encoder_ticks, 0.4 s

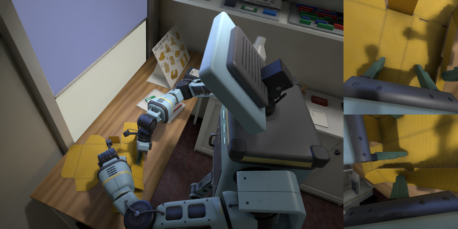R joints 57 30 -73 101 64 -61 48, 412 -23 38, 10 51 -86, 28 -84 -46, 0. L joints 75 14 -91 67 84 -56 -28, 517 2 18, 8 -37 -92, -98 -20 0, 79. Torso joints 519. Base. Camera 256 494 987, 3 -67 -74, -99 -14 8
2696,2394,1223,3197,2779,1350,2593,0,2906,2213,1013,2812,3000,1409,1728,79,519,0,0,2048

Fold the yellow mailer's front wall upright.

2693,2388,1222,3181,2770,1361,2588,0,2901,2208,1007,2806,2996,1412,1727,80,518,0,0,2048
